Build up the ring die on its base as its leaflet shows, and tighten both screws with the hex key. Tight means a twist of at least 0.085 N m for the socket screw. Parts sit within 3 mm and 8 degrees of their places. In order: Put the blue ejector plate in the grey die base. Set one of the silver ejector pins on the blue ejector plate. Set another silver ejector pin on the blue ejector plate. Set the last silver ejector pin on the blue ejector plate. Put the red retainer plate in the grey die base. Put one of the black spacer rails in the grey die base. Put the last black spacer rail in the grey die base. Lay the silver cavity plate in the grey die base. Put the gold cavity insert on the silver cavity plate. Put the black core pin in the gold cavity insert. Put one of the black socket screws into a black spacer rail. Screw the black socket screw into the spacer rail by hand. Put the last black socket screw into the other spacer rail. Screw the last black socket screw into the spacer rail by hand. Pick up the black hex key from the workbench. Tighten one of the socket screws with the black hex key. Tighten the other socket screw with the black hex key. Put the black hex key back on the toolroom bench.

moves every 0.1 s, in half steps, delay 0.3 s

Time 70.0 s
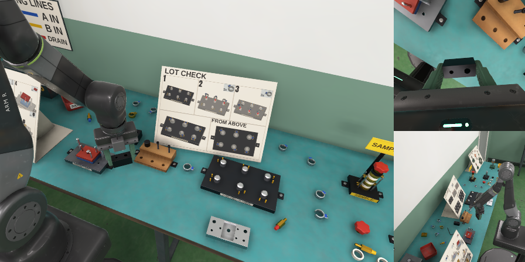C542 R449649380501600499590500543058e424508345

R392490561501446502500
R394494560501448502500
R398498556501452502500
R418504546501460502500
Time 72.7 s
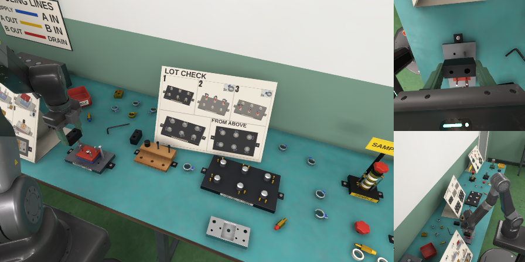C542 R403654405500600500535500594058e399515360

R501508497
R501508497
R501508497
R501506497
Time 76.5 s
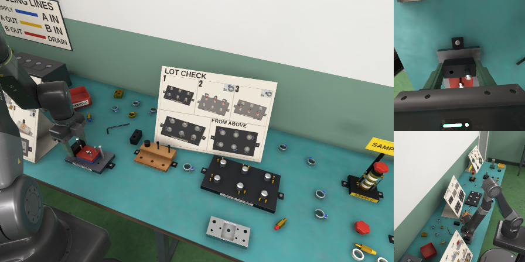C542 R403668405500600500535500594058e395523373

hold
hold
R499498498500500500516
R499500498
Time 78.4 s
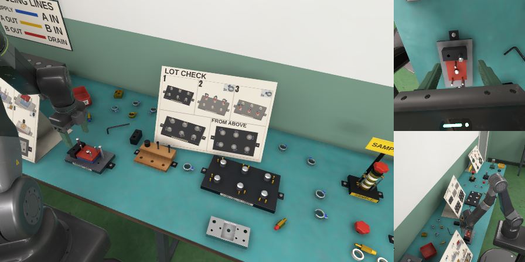C542 R407655407500600500534500594071e400516363

R604498551500492500500
R606502550502492499500
R602508547501492497500
R585516540501494497500
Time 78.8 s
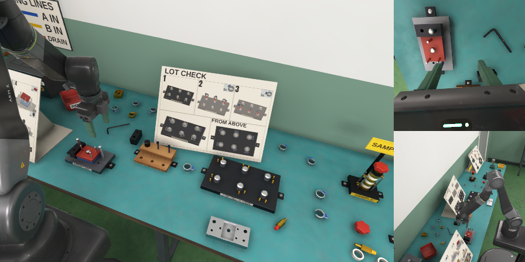C542 R426651417499600500529501596071e410517365

R564528530500496500500
R539540519500496500500
R517548507
R505546502
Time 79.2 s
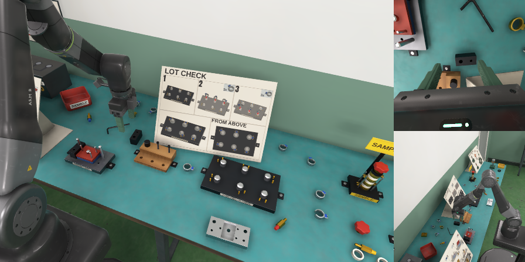C542 R446654427500600500524500597071e422522373

R502540499
R499522498
hold
R499498498
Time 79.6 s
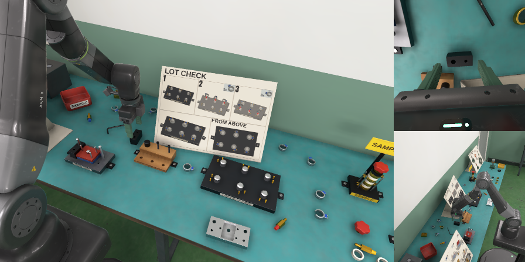C542 R450664429499600499523501597071e426529382

hold
hold
R499502498
R501506497502502499500
R501510497
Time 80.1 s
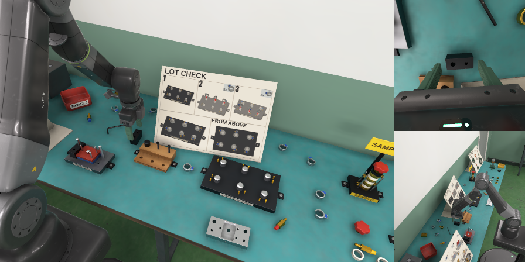C542 R450666429500600500523500597071e426531383

R501510497500502500500
R499508498
R500508500
R499508498
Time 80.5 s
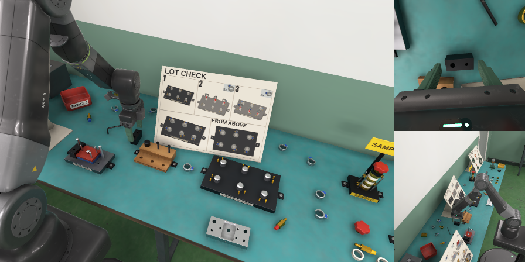C542 R450668429500600500524500597071e426531384

R501510497
R501510497
R500508500
R499508498
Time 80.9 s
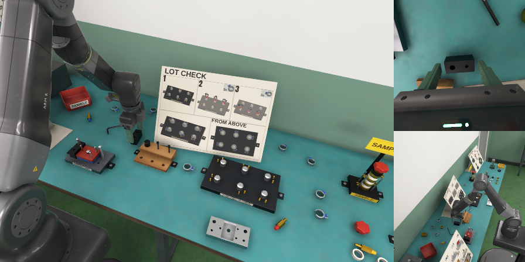C542 R450670429500600500524500597071e426533386

R499510498
R499510498
R499508498
hold
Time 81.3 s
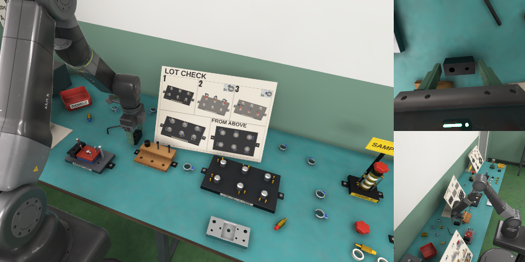C542 R450673429500600500524500597071e427534387

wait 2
R502500499500500500460
R502500499500500500460
R499498498500500500460
R499498498
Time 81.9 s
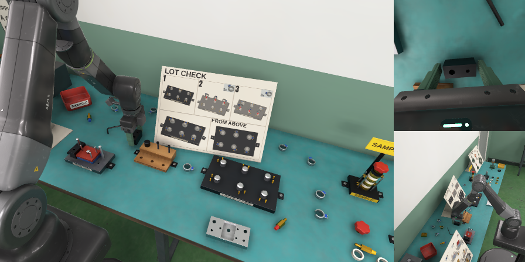C542 R450674429500600500524500597071e427535388

hold
R501500497500500500490
R501500497500500500490
R501500497500500500490
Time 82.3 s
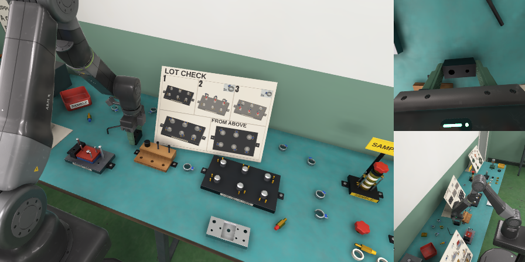C542 R450674429500600500524500597058e427535388

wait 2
R499476498
R498452496500504500500
R496436493500514500500
R492434488500528500500
R487440484500544500500
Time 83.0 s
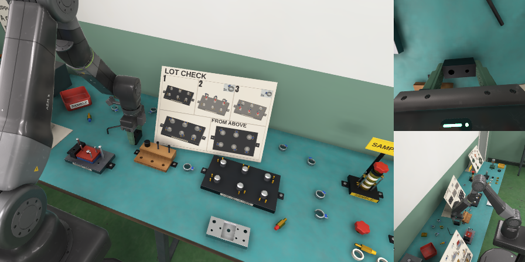C542 R450673429500600500524500597058e427534387

R485450479500554500500
R484462477500560500500
R482470478500564500500
R482476478500566500500
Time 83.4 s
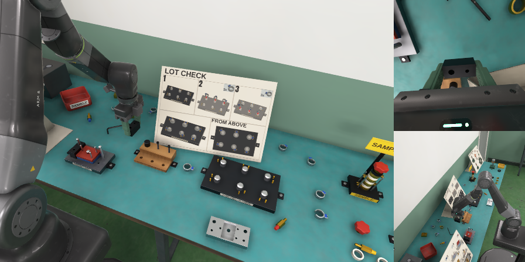C542 R449659427500600500544500590058e424526378

R482478478500566500500
R481482476500566500500
R481486476500566500500
R483488475500566500500
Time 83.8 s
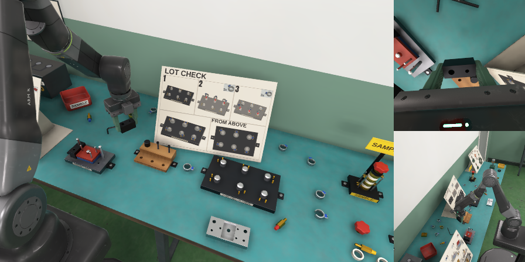C542 R445653422500600500580500559058e422520371

R484488477500566500500
R481492476501566502500
R481492476501564502500
R481492476500564500500
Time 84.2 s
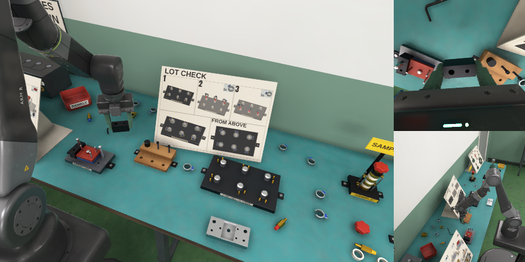C542 R441650417500600500599500513058e419517366

R482494478500566500500
R484494477500566500500
R483492475500566500500
R481492476500566500500
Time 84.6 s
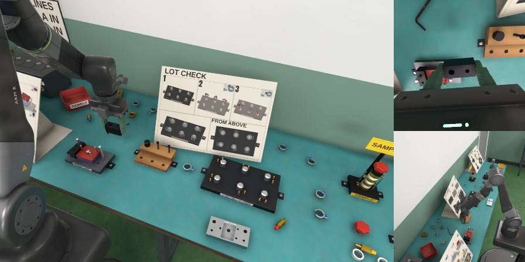C542 R437649412500600500593500464058e417515362

R481494476500566500500
R483494475501564502500
R483496475501564502500
R484496477500566500500
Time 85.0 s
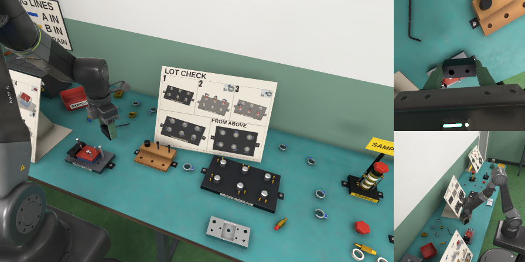C542 R433648408500600500564500424058e415513358

R482496478500566500500
R481498476500564500500
R484500477500562500500
R487502482500552500500
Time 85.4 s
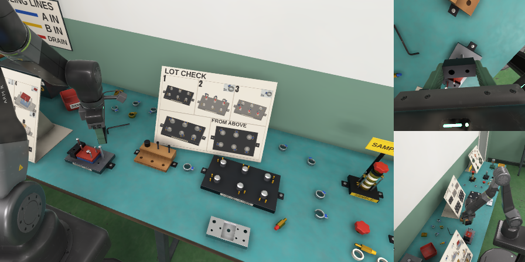C542 R430648403500600500526500404058e413511355

R488506486500538500500
R495516489500522500500
R500524496
R502520499501502502500
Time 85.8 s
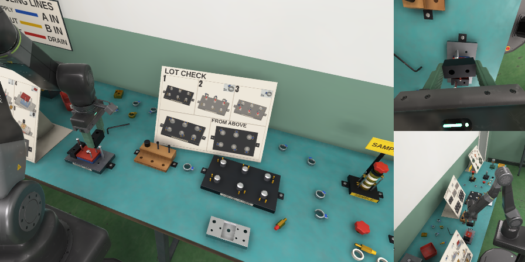C542 R426648398500600500475500403058e412510352

R500512500
R499502498500500500500
hold
hold
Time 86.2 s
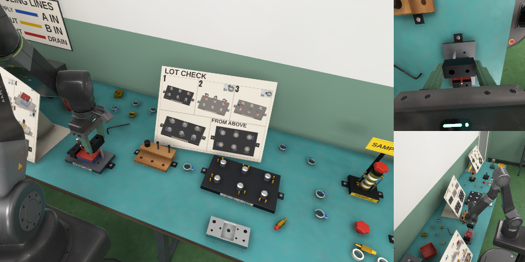C542 R425653397500600500465500406058e411512356

R501498497
hold
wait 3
R501502497
R501506497
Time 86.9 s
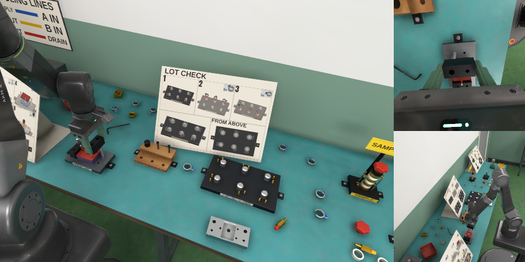C542 R425654397500600500465500406058e411513357

R502508499
R500508500
R499506498
R499506498
R499508498
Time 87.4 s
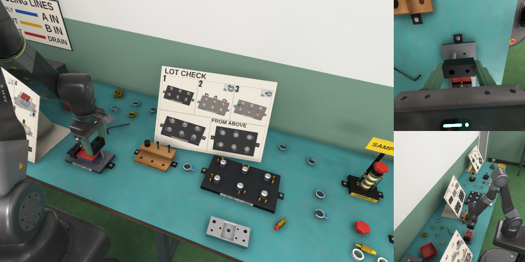C542 R425655397500600500465500406058e411513359

R501510497
R501508497
R500508500
R500508500
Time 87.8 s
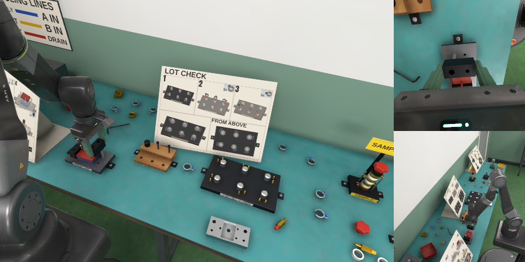C542 R425657397500600500465500406058e411515361

R499508498
R501508497
R501508497
R500508500
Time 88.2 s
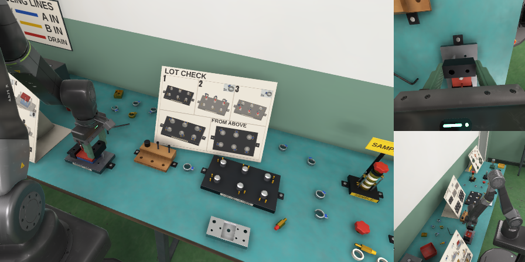C542 R425660397500600500465500406058e411516364

R499508498
R501508497
R501506497
R500506500
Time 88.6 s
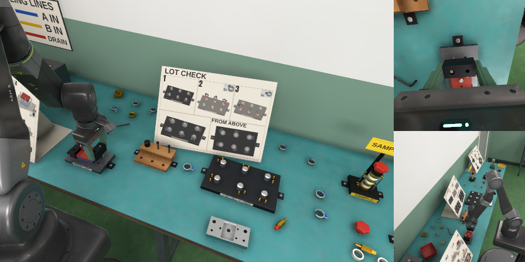C542 R425662397500600500465500406058e410518367

R499508498
R499508498
R501508497
R502508499
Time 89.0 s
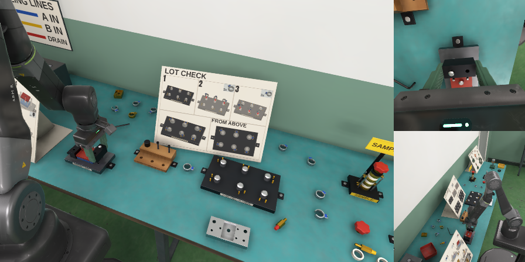C542 R425665397500600500465500406058e410519369

R499508498
R499508498
R501508497
R502508499
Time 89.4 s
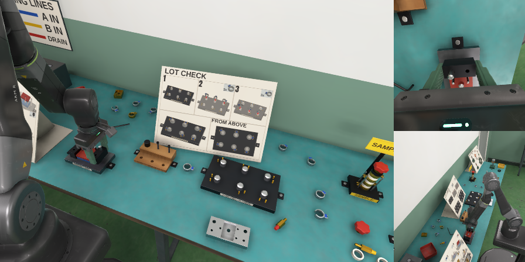C542 R425667397500600500466500406058e410521372

R499506498
R499502498
R501500497
hold
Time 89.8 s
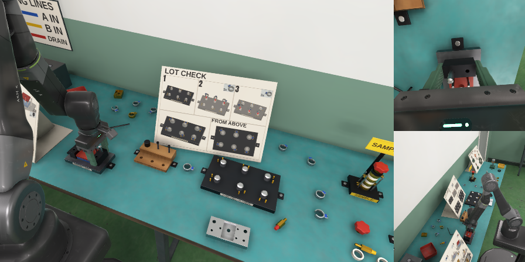C542 R425670397500600500466500406058e410522374

hold
R501498497
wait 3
R500498500500500500516
hold
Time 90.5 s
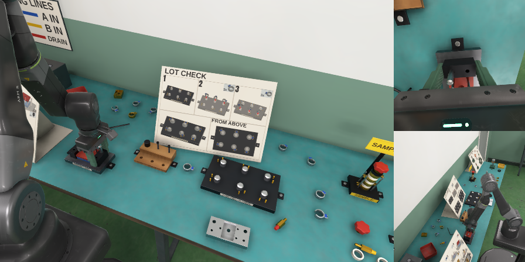C542 R425670397500600500465500406058e410523375

hold
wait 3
R501500497
hold
hold
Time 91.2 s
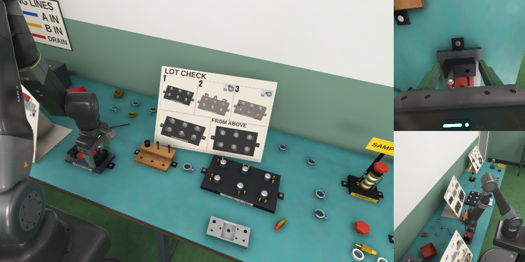C542 R425670397500600500465500406074e410523375

R499476498
R501452497
R506440495
R515440490500500500497
R533448481
R550458470
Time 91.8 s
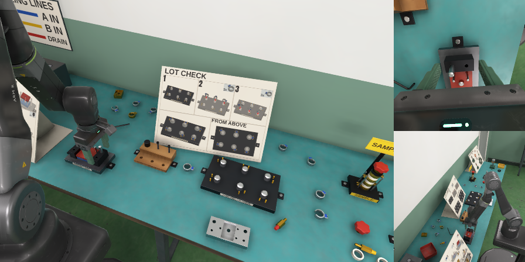C542 R425663397500600500466500406074e410519370

R572472457500498500500
R594484446
R604492441
R608498439499498498500
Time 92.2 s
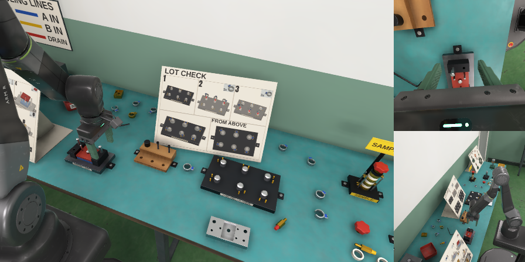C542 R434653392500600500466500406071e415512356

R607500437
R607500437
R608500439499498498500
R608500439
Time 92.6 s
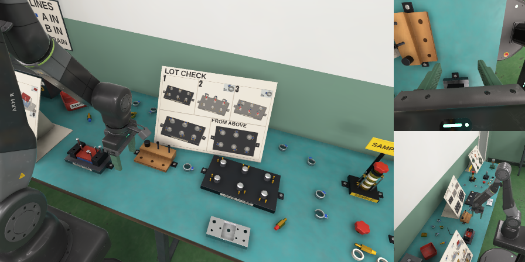C542 R456652379499600500467500406071e426510350

R608500439
R610500438499498498500
R610502438
R608500439
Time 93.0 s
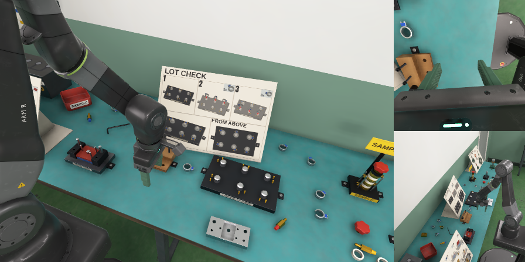C542 R480651366499600501468500405071e439511345

R608500439
R608500439498498496500
R606504440
R603508442499498498500
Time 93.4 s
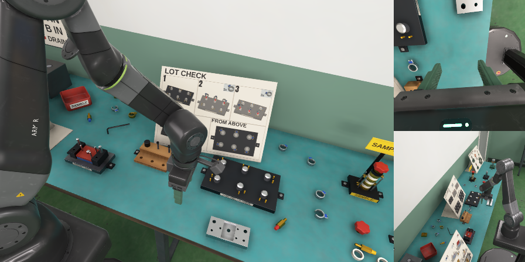C542 R503651353499600501469500405071e454514340

R589522451
R568536461
R540552478
R520560490
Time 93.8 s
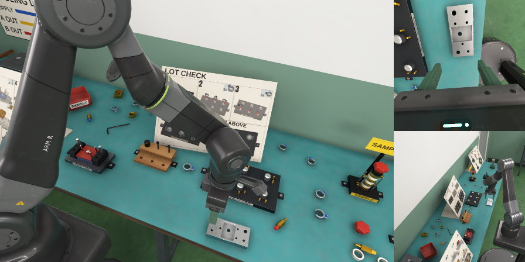C542 R526653339499600501470501405071e468520335

R507558496
R502546499
R497524499
hold
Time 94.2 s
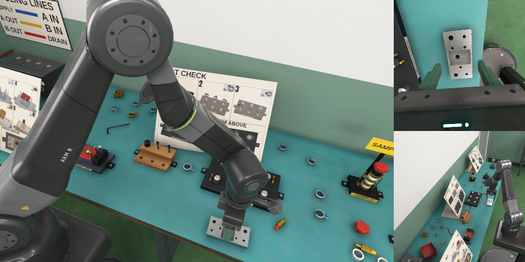C542 R534665335499600500470500405071e480529334

hold
hold
hold
hold
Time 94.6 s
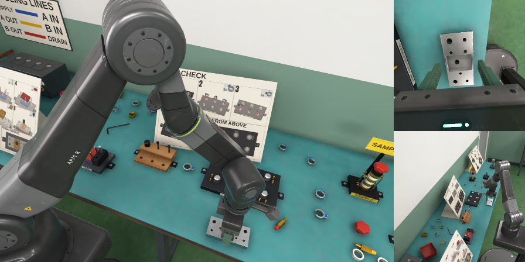C542 R534669335500600500470500405071e484532336

R496500502
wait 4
R499502498500498500500
R499506498
R499508498
R499508498
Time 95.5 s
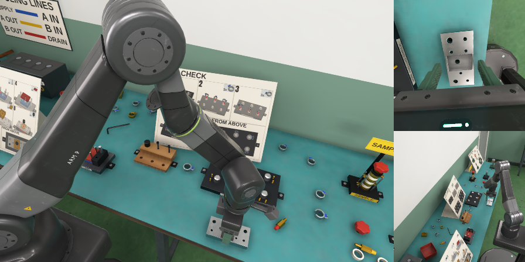C542 R534670335500600500470500405071e484532336

R497508499
R497510499
R498510501
R498508501
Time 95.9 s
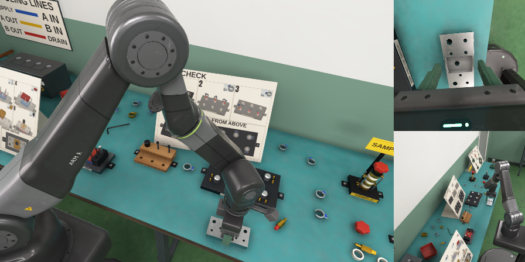C542 R534671335500600500471500404071e486534336

R497508499
R497508499
R500508500
R500506500
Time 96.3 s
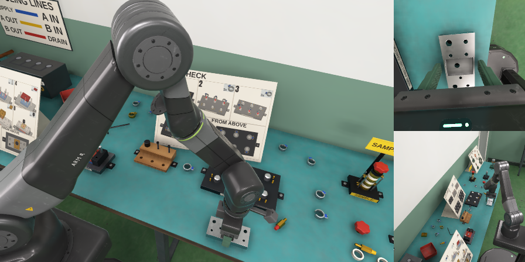C542 R534674335500600500471500404071e487535336

R497504499
hold
R497498499
hold
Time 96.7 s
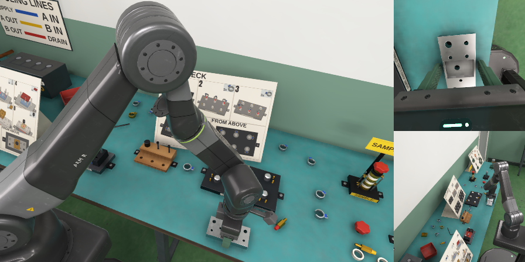C542 R534676335500600500471500404071e488536337

R497498499500500500460
R497498499500500500460
R498498501500500500460
hold
R497500499500500500460
R497500499500500500490
